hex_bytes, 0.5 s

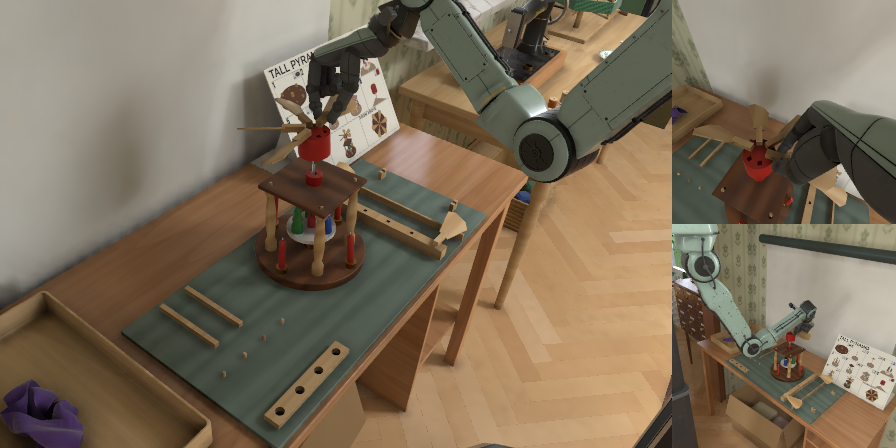R 21 508 959, -14 90 -41, -86 9 49, 0, tips 21 42 148, 22 68 150, 8 54 76, -13 52 67. Base. Camera 821, 5 62 78, 100 -8 0

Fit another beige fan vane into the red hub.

83C8B28119EA7963FAFFD800800800800800800800800800800800800800800800
